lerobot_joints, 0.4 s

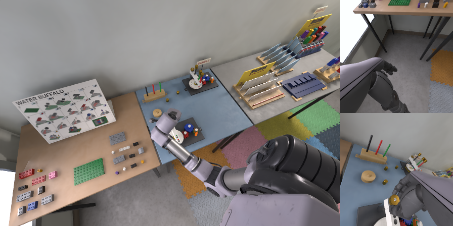R joints 0 -3 103 -38 -88 65, 422 -350 120, 0 0 -100, 35 -94 0, 24, tips 14 27 125, 22 66 126, 5 65 125, -11 40 59, -27 38 54. L joints -62 26 133 20 -56 35, 77 288 52, -41 -34 -84, -86 -17 49, 96, tips 15 12 123, 26 -105 124, 5 -106 125, -16 -106 122, -40 -102 103. Torso joints 540. Base. Head -53 60. Camera 200 -53 856, 30 -40 -87, -80 -60 0
{"right_j1.pos": 0.1, "right_j2.pos": -3.3, "right_j3.pos": 103.3, "right_j4.pos": -37.8, "right_j5.pos": -88.2, "right_j6.pos": 65.0, "right_grip.pos": 25, "right_thumb_x.pos": 13.9, "right_thumb_y.pos": 26.6, "right_thumb_z.pos": 124.6, "right_index_x.pos": 22.2, "right_index_y.pos": 66.2, "right_index_z.pos": 125.5, "right_middle_x.pos": 5.0, "right_middle_y.pos": 64.5, "right_middle_z.pos": 125.0, "right_ring_x.pos": -11.5, "right_ring_y.pos": 40.4, "right_ring_z.pos": 59.1, "right_little_x.pos": -27.2, "right_little_y.pos": 37.8, "right_little_z.pos": 53.8, "left_j1.pos": -62.1, "left_j2.pos": 25.9, "left_j3.pos": 133.0, "left_j4.pos": 20.0, "left_j5.pos": -55.7, "left_j6.pos": 34.6, "left_grip.pos": 100, "left_thumb_x.pos": 15.0, "left_thumb_y.pos": 12.0, "left_thumb_z.pos": 123.1, "left_index_x.pos": 25.9, "left_index_y.pos": -105.4, "left_index_z.pos": 124.4, "left_middle_x.pos": 5.0, "left_middle_y.pos": -106.2, "left_middle_z.pos": 125.3, "left_ring_x.pos": -16.1, "left_ring_y.pos": -106.3, "left_ring_z.pos": 121.7, "left_little_x.pos": -39.7, "left_little_y.pos": -102.0, "left_little_z.pos": 103.2, "t1.pos": 540.1, "forward.pos": 0.0, "left.pos": 0.0, "turn_left.pos": 0.0, "pan.pos": -52.8, "tilt.pos": 60.1}

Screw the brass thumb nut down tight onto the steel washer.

{"right_j1.pos": -9.7, "right_j2.pos": 10.3, "right_j3.pos": 115.7, "right_j4.pos": -5.5, "right_j5.pos": -71.9, "right_j6.pos": 25.3, "right_grip.pos": 28, "right_thumb_x.pos": 14.9, "right_thumb_y.pos": 25.6, "right_thumb_z.pos": 124.5, "right_index_x.pos": 22.2, "right_index_y.pos": 67.9, "right_index_z.pos": 125.5, "right_middle_x.pos": 5.0, "right_middle_y.pos": 66.5, "right_middle_z.pos": 125.0, "right_ring_x.pos": -11.6, "right_ring_y.pos": 40.4, "right_ring_z.pos": 59.2, "right_little_x.pos": -27.2, "right_little_y.pos": 37.8, "right_little_z.pos": 54.3, "left_j1.pos": -62.0, "left_j2.pos": 25.9, "left_j3.pos": 133.0, "left_j4.pos": 20.0, "left_j5.pos": -55.7, "left_j6.pos": 34.6, "left_grip.pos": 100, "left_thumb_x.pos": 15.0, "left_thumb_y.pos": 12.0, "left_thumb_z.pos": 123.1, "left_index_x.pos": 25.9, "left_index_y.pos": -105.4, "left_index_z.pos": 124.4, "left_middle_x.pos": 5.0, "left_middle_y.pos": -106.2, "left_middle_z.pos": 125.3, "left_ring_x.pos": -16.1, "left_ring_y.pos": -106.3, "left_ring_z.pos": 121.7, "left_little_x.pos": -39.7, "left_little_y.pos": -102.0, "left_little_z.pos": 103.2, "t1.pos": 540.1, "forward.pos": 0.0, "left.pos": -0.2, "turn_left.pos": 0.0, "pan.pos": -52.8, "tilt.pos": 60.1}
